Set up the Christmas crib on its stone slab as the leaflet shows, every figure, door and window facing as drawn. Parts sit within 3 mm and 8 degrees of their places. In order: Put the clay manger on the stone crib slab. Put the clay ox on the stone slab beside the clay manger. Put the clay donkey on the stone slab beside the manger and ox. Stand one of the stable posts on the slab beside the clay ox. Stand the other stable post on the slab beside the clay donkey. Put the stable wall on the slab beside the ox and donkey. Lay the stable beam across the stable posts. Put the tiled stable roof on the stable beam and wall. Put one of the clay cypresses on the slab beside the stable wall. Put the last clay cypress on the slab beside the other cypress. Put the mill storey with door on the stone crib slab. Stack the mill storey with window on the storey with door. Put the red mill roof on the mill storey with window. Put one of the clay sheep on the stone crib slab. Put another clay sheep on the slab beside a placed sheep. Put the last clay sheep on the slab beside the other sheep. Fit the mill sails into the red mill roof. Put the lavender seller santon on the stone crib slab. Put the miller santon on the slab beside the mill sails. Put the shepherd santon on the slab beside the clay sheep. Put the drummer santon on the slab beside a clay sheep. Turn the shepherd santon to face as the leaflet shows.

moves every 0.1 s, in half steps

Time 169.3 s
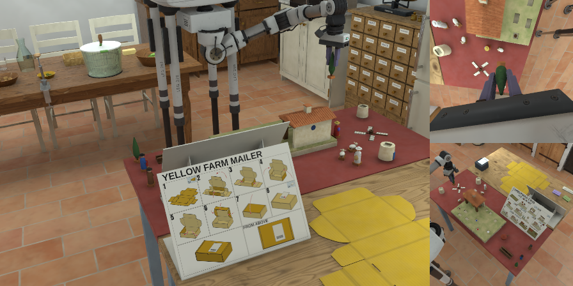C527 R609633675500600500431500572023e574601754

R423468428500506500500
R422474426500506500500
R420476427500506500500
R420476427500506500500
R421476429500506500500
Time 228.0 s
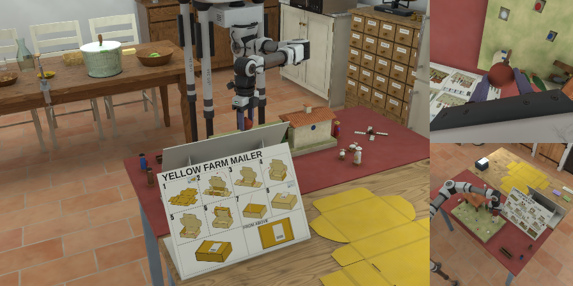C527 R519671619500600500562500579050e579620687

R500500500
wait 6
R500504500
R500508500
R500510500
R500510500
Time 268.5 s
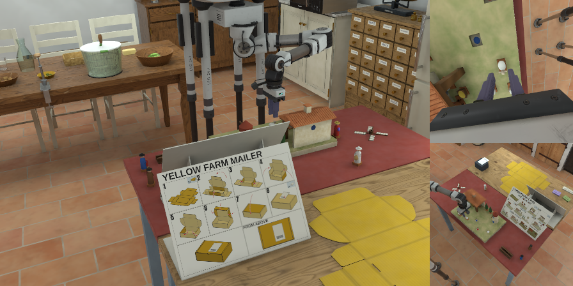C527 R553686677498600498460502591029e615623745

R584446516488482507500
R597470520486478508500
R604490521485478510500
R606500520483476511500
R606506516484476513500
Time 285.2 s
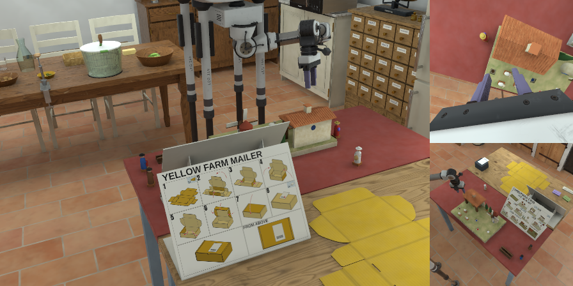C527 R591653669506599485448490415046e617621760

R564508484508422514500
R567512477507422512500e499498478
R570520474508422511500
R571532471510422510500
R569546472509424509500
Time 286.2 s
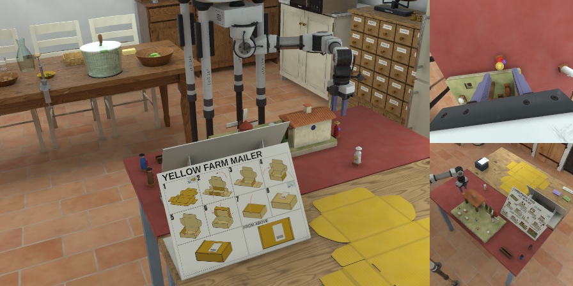C527 R617682659500600500545500411046e616629748

R498558501
R498530501
R500510500
R500500500
hold
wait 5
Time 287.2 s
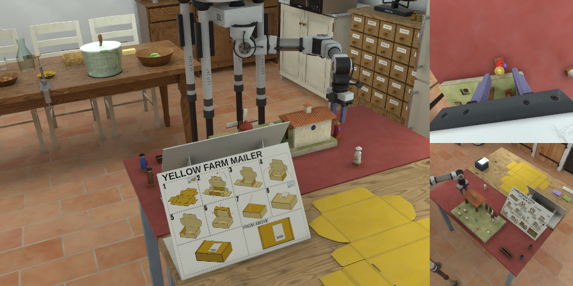C527 R617687659501600500544500410046e617632749

R500526500500498500500
R501552502e499532503
R501562502498498501500e498542505
R500554500
R500540500
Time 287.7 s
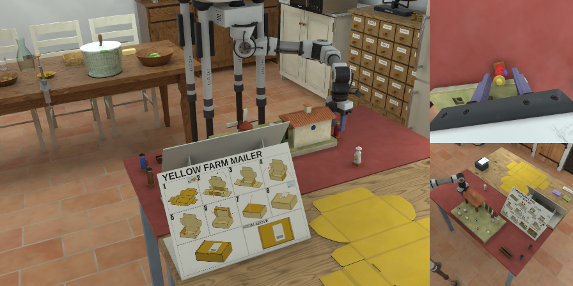C527 R617698659500600499546499411046e616639750

R500530500
R499518498
hold
hold
R501498502502500499460
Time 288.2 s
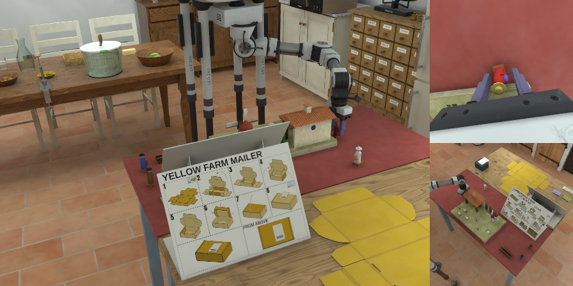C527 R617703659500600499546499411046e616641749

R501498502502500499460
R500500500500500500460
hold
hold
R500500500500500500469
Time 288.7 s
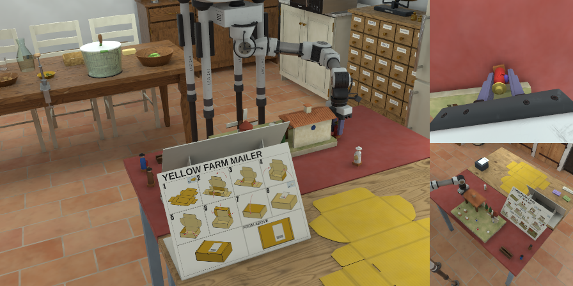C527 R617703659500600499546499411028e616641749

R500498500
R500492500
R500486500
R500478500
R500474500
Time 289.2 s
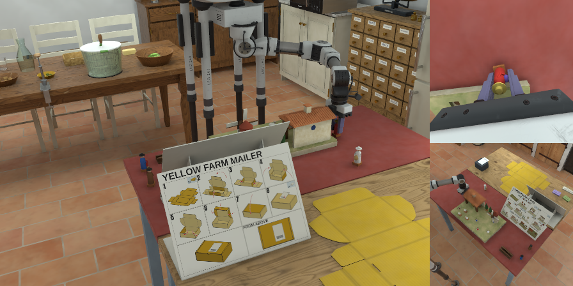C527 R617700659500600500546499411028e616640749

R500480500
hold
hold
hold
R500480500
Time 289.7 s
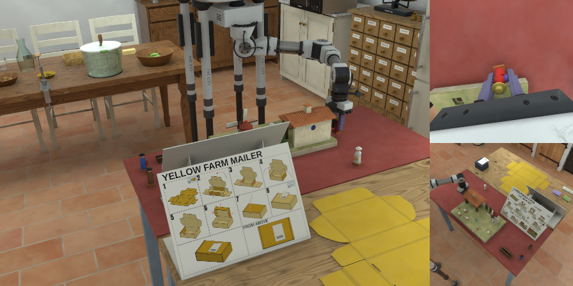C527 R617697659500600500546499411028e616638749

R500456500
R500430500
R500414500
R500400500
R500394500
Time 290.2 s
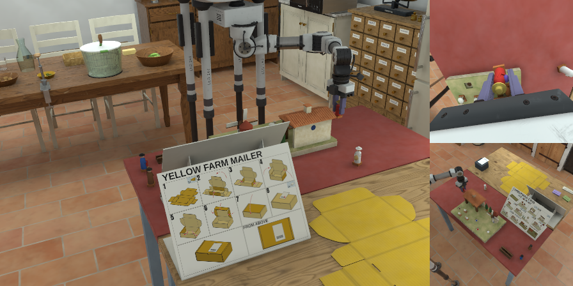C527 R617676659501600499546499411028e617629749

R498390501500508500500
R495392503500520500500e493436499
R474402511500536500500e490428507
R448418521500552500500e488426516
R424450532500564500500e490444528
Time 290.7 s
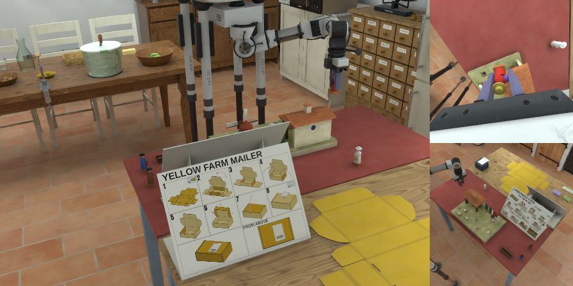C527 R609651662501600499517499401028e615611751

R409480538501570502500e497478529
R407504539501574502500e503504523
R408516536501576502500e506518515
R412522536501578502500e506522511
R416524534501578502500e506528503
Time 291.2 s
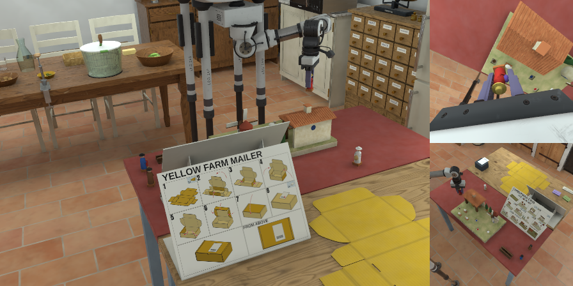C527 R586654672500600500450500413028e615611756

R420524532500576500500e505528497
R420522529500576500500e502506499
R422522528501578502500e497490495
R423522526501578502500
R421522522501576502500
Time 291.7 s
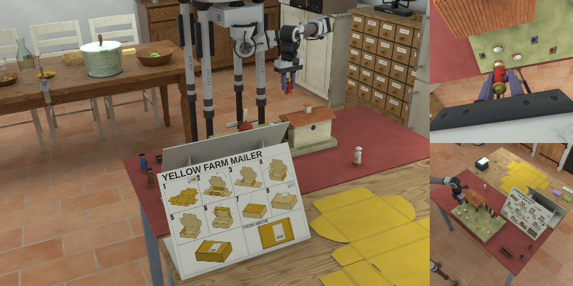C527 R565660680500600500406500466028e615613755

R419522519500576500500
R417522515498576501500
R414522510499576503500
R414524501501576502500
R411524491500576500500
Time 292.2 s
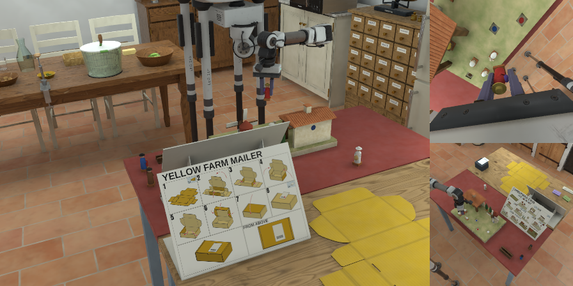C527 R543666682500600500406500535028e614618740

R412524475500576500500
R412524459500576500500e463524388
R418532444498572501500
R424544439498566501500
R438560447498558501500
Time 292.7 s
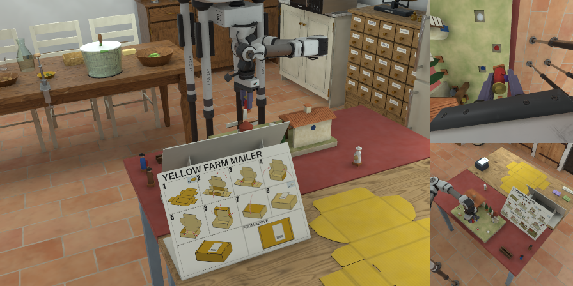C527 R522675670500600500447500585028e603624713

R452574458498548501500
R472576474498528501500
R488568486
R498554496
R500540500500500500500
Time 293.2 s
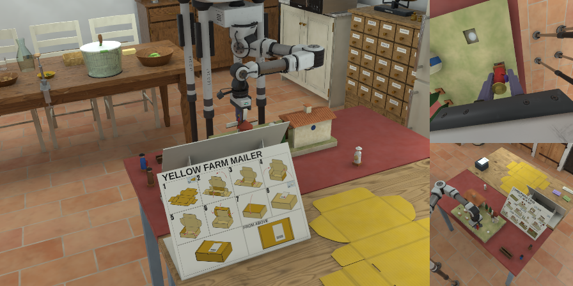C527 R516692665500600500463500593028e598632704

R500522500
hold
hold
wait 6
R501506502
R501510502500498500500
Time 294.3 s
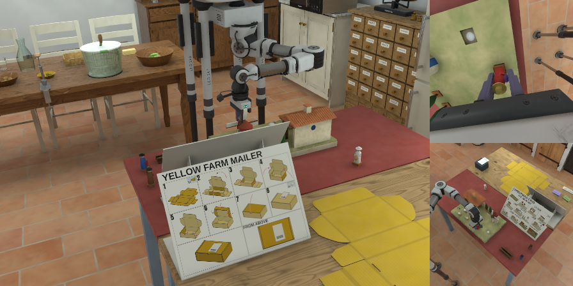C527 R516694665500600500463500593028e598634704

R501512502
R500510500
R500508500
R500508500
R502508499
